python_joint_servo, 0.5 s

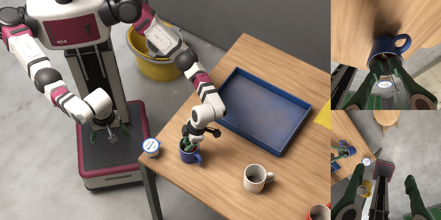R joints 88 -9 34 -164 114 -146, 510 86 348, 0 0 -100, 0 -100 0, 100. L joints 24 41 59 -127 93 -102, 450 348 94, 0 -27 -96, 100 0 0, 17. Torso joints 801. Camera 1347 245 1760, -54 2 -84, 15 99 -7
right.servo_j([1.537, -0.155, 0.592, -2.863, 1.984, -2.556])
right.gripper.move(0.100)
left.servo_j([0.427, 0.710, 1.027, -2.211, 1.617, -1.787])
left.gripper.move(0.017)
torso.move(0.801)

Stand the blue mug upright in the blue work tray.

right.servo_j([1.541, -0.154, 0.585, -2.862, 1.980, -2.557])
left.servo_j([0.476, 0.771, 1.008, -2.107, 1.721, -1.872])
left.gripper.move(0.056)
